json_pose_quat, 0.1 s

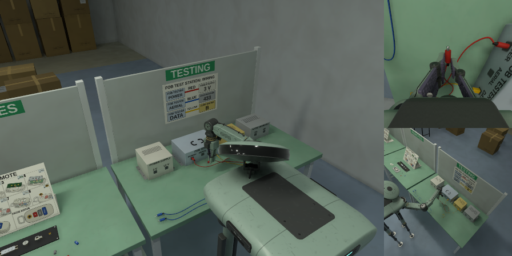R 739 -220 906, -5 3 -100, 98 20 -4, 12. Base. Camera -446 599 1966, 75 -43 -50, -51 -86 -2
{"arm": {"position": [0.739, -0.220, 0.906], "rotation": [0.027, -0.634, -0.773, 0.004], "gripper": 0.012}, "base": [0.000, 0.000, 0.000]}

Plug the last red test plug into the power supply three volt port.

{"arm": {"position": [0.745, -0.179, 0.907], "rotation": [0.027, -0.729, -0.684, 0.007], "gripper": 0.000}}
